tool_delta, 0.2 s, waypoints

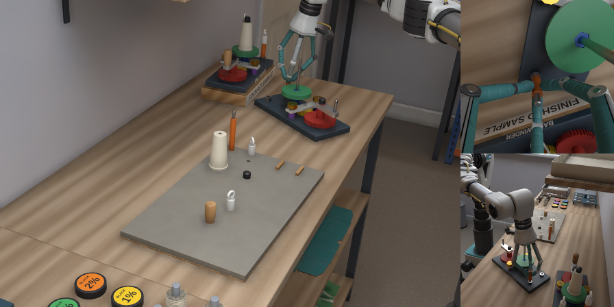R 209 667 1720, -16 98 7, -94 -13 -30, 9, tips 0 -11 198, 9 5 199, -9 6 199. Base. Camera 746, 3 47 88, 100 -6 0

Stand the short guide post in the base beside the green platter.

R500499506500500500491t500511496i487490494m513492495 B500500500
